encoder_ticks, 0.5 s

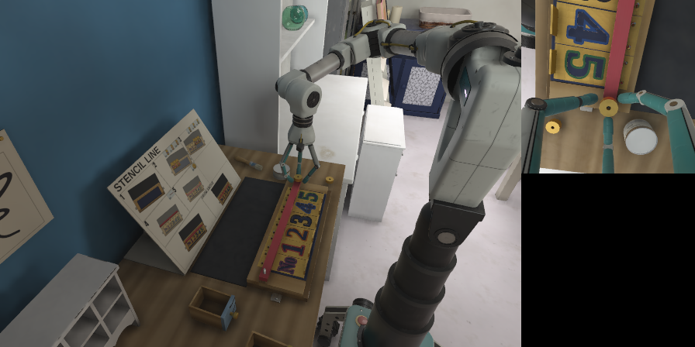R joints 77 56 -97 115 -105 77 -104, 401 -192 57, 0 0 -100, 96 -27 0, 34, tips 0 -24 199, 20 12 199, -20 12 199. Torso joints 411. Base. Camera 176 634 716, 32 -73 -60, -92 -39 -2
2929,2690,948,3351,857,2924,861,34,0,-24,199,20,12,199,-20,12,199,411,0,0,2048

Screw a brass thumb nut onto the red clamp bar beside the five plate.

2961,2686,910,3350,866,2907,286,22,0,-18,200,13,8,200,-15,8,200,411,0,0,2048
